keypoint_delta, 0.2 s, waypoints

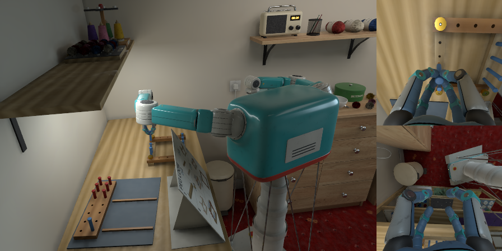R 329 645 1379, 0 100 -2, -55 -2 -83, 40, tips 0 -27 123, 27 0 123, 0 26 123, -26 0 123. L -246 665 1294, 0 100 0, 64 0 77, 7, tips 0 10 122, 10 0 122, 0 -10 122, -10 0 123. Base. Camera 792, -2 44 90, 100 5 0

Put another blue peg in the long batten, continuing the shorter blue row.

R500500500502500504497500496t500500500i500500500m500500500r500500500 L501528502495500496503500506t500486492i477500484m499518489r524501483 B500500500
